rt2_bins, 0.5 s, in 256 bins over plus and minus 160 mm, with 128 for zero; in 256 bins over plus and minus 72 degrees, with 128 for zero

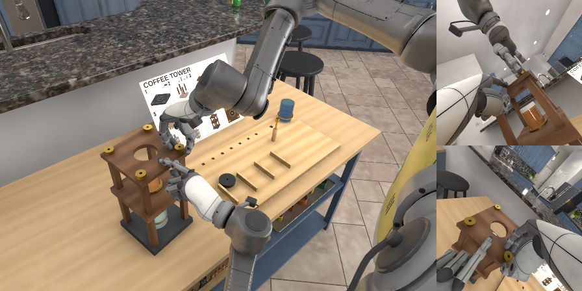R 592 21 322, 0 -1 -100, 100 5 0, 31, tips 15 27 134, 26 74 135, 6 76 135, -11 44 69. L 567 89 251, 87 6 -49, -49 -4 -87, 0, tips 27 -85 102, 31 -119 131, 5 -44 70, -11 -40 63. Base. Camera 186 463 836, 42 -64 -65, -83 -56 2

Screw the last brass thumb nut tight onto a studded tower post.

0 129 128 127 128 128 193 211 129 131 128 128 122 129 129 120 128 128 128 128 128 128 128 128 128 128 255 128 128 128 128 128 128 128 128 128 128 128 128 128 128 128
